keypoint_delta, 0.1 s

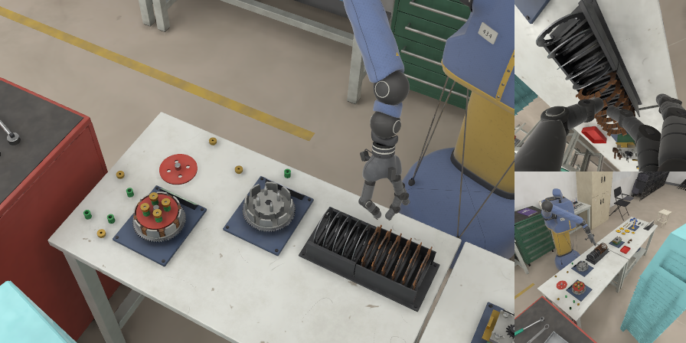R 287 1571 1081, -1 91 -42, 88 20 43, 46, tips 0 -6 174, 15 103 172, -15 22 179. Base. Camera 1749, -2 79 62, 100 3 0

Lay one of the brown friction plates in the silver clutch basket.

R500509496497498498505500501t500500500i500500500m500500500 B500500500
